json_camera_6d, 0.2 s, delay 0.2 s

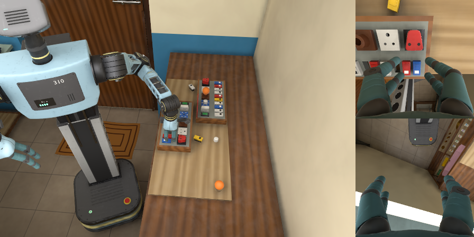R -505 147 803, 0 65 76, 95 -23 20, 112, tips 19 -66 131, 19 66 131, -19 66 131, -19 -66 131. L -33 81 1288, 0 65 76, -9 75 -65, 48, tips 19 28 131, 19 -36 132, -19 -31 132, -19 29 132. Base. Camera 1132, 0 -65 -76
{"right": {"position": [-0.505, 0.147, 0.803], "rotation": [-0.304, -0.722, 0.621, 0.953, -0.231, 0.198], "gripper": 0.112, "thumb": [0.019, -0.066, 0.131], "index": [0.019, 0.066, 0.131], "middle": [-0.019, 0.066, 0.131], "ring": [-0.019, -0.066, 0.131]}, "left": {"position": [-0.033, 0.081, 1.288], "rotation": [0.996, 0.073, -0.060, -0.094, 0.752, -0.652], "gripper": 0.048, "thumb": [0.019, 0.028, 0.131], "index": [0.019, -0.036, 0.132], "middle": [-0.019, -0.031, 0.132], "ring": [-0.019, 0.029, 0.132]}, "base": [0.000, 0.000, 0.000]}

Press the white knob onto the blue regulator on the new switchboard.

{"right": {"position": [-0.505, 0.148, 0.803], "rotation": [-0.304, -0.723, 0.621, 0.953, -0.231, 0.198], "gripper": 0.112, "thumb": [0.019, -0.066, 0.131], "index": [0.019, 0.066, 0.131], "middle": [-0.019, 0.066, 0.131], "ring": [-0.019, -0.066, 0.131]}, "left": {"position": [0.099, 0.060, 1.295], "rotation": [0.996, 0.073, -0.060, -0.094, 0.753, -0.651], "gripper": 0.039, "thumb": [0.019, 0.027, 0.131], "index": [0.019, -0.027, 0.131], "middle": [-0.019, -0.029, 0.132], "ring": [-0.019, 0.028, 0.132]}, "base": [0.000, 0.000, 0.000]}
